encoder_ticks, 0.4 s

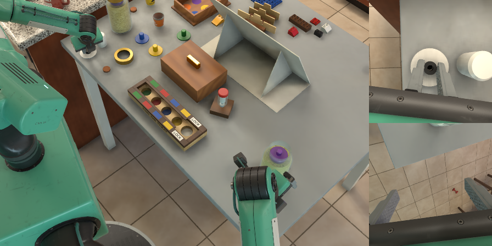R joints 65 51 -51 125 -116 102 -43, 548 -243 1098, 42 1 -91, 88 24 41, 110. L joints 69 102 -102 109 56 -67 -64, 315 704 866, -4 43 -90, 100 7 -1, 21. Torso joints 678. Base. Camera 179 -531 2085, 22 51 -83, 90 -43 -2
2787,2633,1465,3474,729,3211,1556,110,2833,3206,884,3292,2681,1288,1322,21,678,0,0,2048

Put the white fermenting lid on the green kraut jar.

2787,2634,1465,3474,729,3211,1556,110,2837,3216,904,3311,2686,1266,1312,0,678,0,0,2048
